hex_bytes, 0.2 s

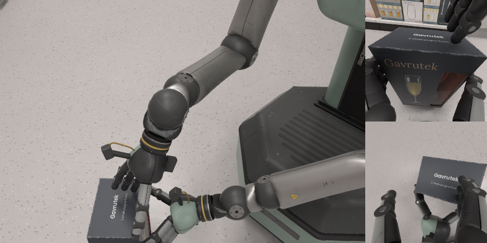R -112 668 452, -36 87 -33, -28 24 93, 126, tips 0 -75 145, 23 74 147, 0 74 147, -23 74 147. L -106 773 484, -96 28 -1, -1 0 100, 126, tips 0 89 136, 23 -90 136, 0 -88 137, -23 -87 138. Camera 982, 0 68 73, 100 0 0

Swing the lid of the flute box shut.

8827E76CC83383B80C00080080080080080080080080080080080F7F880080080080080080000080084E7D98007CC7E68007CC7E68007CB7E6
